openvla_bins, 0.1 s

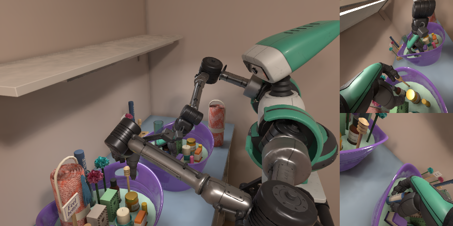R -10 183 978, 9 90 42, -94 -6 32, 15, tips 14 33 124, 24 62 125, 6 63 126, -10 43 56, -22 42 51. L -108 159 729, -1 85 53, 21 52 -83, 43, tips 15 -18 124, 24 -76 125, 6 -76 125, -10 -40 66, -21 -39 60. Base. Camera 684, -2 -93 -37

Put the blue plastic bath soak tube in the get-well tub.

128 128 128 128 128 128 43 128 127 128 128 129 128 128 129 128 128 128 128 128 128 128 128 128 128 128 128 128 115 128 128 128 128 128 128 128 128 128 128 128 128 128 128 128 128 128 128
